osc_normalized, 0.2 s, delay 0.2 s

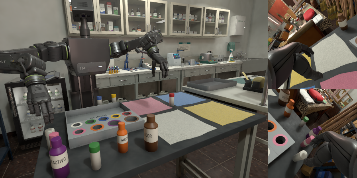R 515 -327 122, -1 0 -100, 100 0 -1, 42, tips 13 12 104, 20 66 105, 5 66 105, -9 34 56, -18 33 50. L 532 194 210, 0 0 -100, -100 0 0, 60, tips 13 -4 105, 20 -76 106, 5 -76 105, -8 -34 56, -18 -33 50. Base. Camera 1075 -366 327, -78 57 -23, 60 80 -4

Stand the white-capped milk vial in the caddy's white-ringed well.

[-0.001, 0.002, -0.054, 0.000, 0.000, 0.000, -0.04, 0.000, 0.000, 0.000, 0.000, 0.000, 0.000, 0.000, 0.000, 0.000, 0.000, 0.000, 0.000, 0.000, 0.000, 0.000, -0.047, 0.179, -0.038, 0.000, 0.000, 0.000, -0.48, 0.000, 0.000, 0.000, 0.000, 0.000, 0.000, 0.000, 0.000, 0.000, 0.000, 0.000, 0.000, 0.000, 0.000, 0.000, 0.000, 0.000, 0.000]
